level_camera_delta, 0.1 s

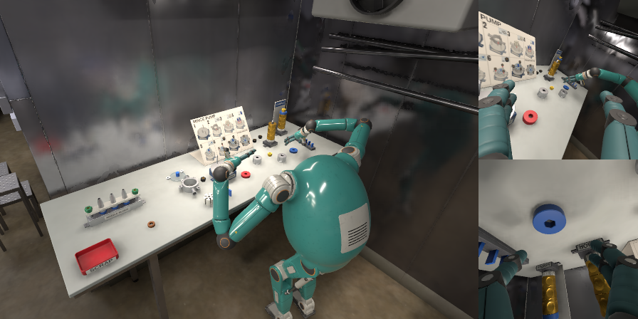R 414 889 1667, -27 79 54, -94 -9 -34, 98, tips 0 -58 146, 12 57 147, -12 56 147. L 37 722 1210, 39 7 92, 85 -41 -33, 126, tips 0 75 145, 12 -74 147, -12 -74 147. Base. Camera 960, 2 53 85, 100 -4 0

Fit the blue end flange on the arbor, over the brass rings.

R508517496500507500501t500499500i500500500m500500500 L500500500 B500500500
